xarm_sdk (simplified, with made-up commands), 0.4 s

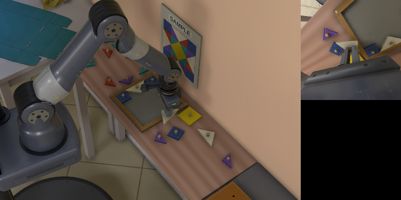R 516 -35 61, 0 0 -100, 12 99 0, 9. Base. Camera -40 -1082 1496, 28 59 -76, 90 -43 -1
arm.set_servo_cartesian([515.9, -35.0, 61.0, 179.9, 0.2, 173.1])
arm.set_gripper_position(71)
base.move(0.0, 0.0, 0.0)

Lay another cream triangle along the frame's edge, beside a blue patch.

arm.set_servo_cartesian([506.5, 8.9, 52.9, 179.5, 0.3, 159.1])
arm.set_gripper_position(3)
